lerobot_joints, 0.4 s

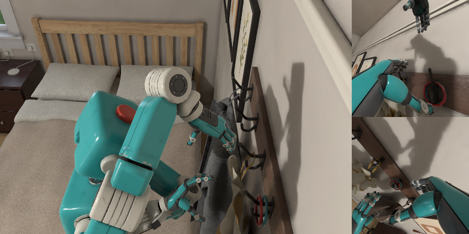R joints 159 5 -96 54 -62 106 -129, 255 1 1842, 0 0 -100, 100 0 0, 63, tips 10 -8 81, 14 69 82, 3 70 83, -8 70 80, -19 69 68. L joints 53 -4 -80 135 -77 -113 83, 259 -18 1685, 98 -21 0, -15 -70 -69, 63, tips 10 14 78, 14 -76 78, 3 -76 80, -9 -76 77, -18 -75 63. Torso joints 890. Camera 218 -456 2312, -5 75 -66, 100 6 0
{"right_j1.pos": 158.7, "right_j2.pos": 4.7, "right_j3.pos": -95.6, "right_j4.pos": 53.8, "right_j5.pos": -62.3, "right_j6.pos": 106.1, "right_j7.pos": -128.5, "right_grip.pos": 100, "right_thumb_x.pos": 9.8, "right_thumb_y.pos": -7.6, "right_thumb_z.pos": 81.3, "right_index_x.pos": 13.9, "right_index_y.pos": 69.4, "right_index_z.pos": 82.1, "right_middle_x.pos": 2.6, "right_middle_y.pos": 69.8, "right_middle_z.pos": 82.7, "right_ring_x.pos": -8.3, "right_ring_y.pos": 70.1, "right_ring_z.pos": 80.3, "right_little_x.pos": -18.6, "right_little_y.pos": 68.6, "right_little_z.pos": 67.6, "left_j1.pos": 52.8, "left_j2.pos": -3.8, "left_j3.pos": -79.6, "left_j4.pos": 135.3, "left_j5.pos": -76.9, "left_j6.pos": -112.9, "left_j7.pos": 83.0, "left_grip.pos": 100, "left_thumb_x.pos": 9.7, "left_thumb_y.pos": 13.8, "left_thumb_z.pos": 77.7, "left_index_x.pos": 13.9, "left_index_y.pos": -75.9, "left_index_z.pos": 78.2, "left_middle_x.pos": 2.5, "left_middle_y.pos": -75.7, "left_middle_z.pos": 79.6, "left_ring_x.pos": -8.8, "left_ring_y.pos": -76.1, "left_ring_z.pos": 77.2, "left_little_x.pos": -18.4, "left_little_y.pos": -75.1, "left_little_z.pos": 62.9, "t1.pos": 889.6}

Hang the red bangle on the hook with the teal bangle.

{"done": true}
